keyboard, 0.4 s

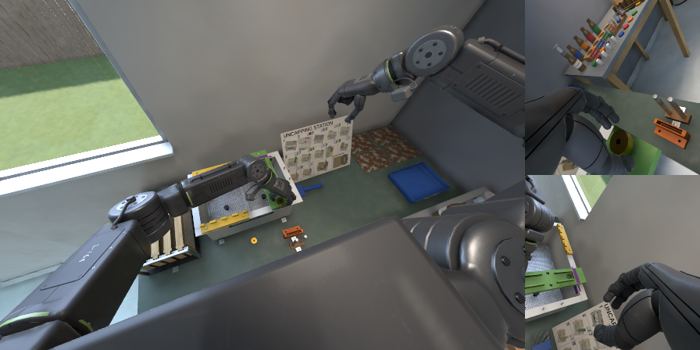R 215 319 397, 0 100 0, -81 0 58, 27, tips 12 19 104, 20 59 105, 5 59 105, -8 34 56, -18 33 50. L 68 599 270, 4 100 1, -98 4 19, 42, tips 13 -12 105, 20 -67 105, 5 -67 105, -8 -34 55, -18 -33 49. Base. Head -19 57. Camera 865, 0 84 54, 100 0 0

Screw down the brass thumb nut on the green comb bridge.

L> r4 w1 k1 q34 z28 thumb 0 13 0 index 0 -14 0 middle 0 -13 0
